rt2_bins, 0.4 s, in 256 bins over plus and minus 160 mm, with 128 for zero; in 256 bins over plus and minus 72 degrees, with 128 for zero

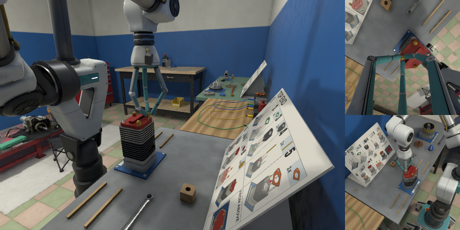R 327 13 195, 0 -1 -100, -99 -14 1, 11, tips 0 -12 199, 10 5 198, -10 7 198. Camera 612 -451 392, -37 86 -36, 92 39 -2

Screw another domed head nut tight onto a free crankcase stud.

0 128 128 128 129 128 214 237 128 127 128 129 129 128 126 128 128
